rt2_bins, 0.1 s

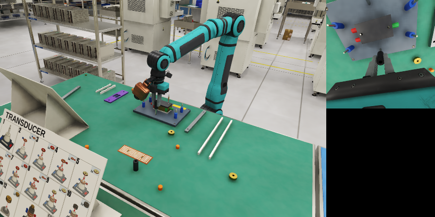R 433 -317 886, 0 0 -100, 35 94 0, 18. Camera 1453 -149 1460, -86 -11 -50, -16 99 6

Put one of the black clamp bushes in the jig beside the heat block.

0 128 128 126 128 128 128 255
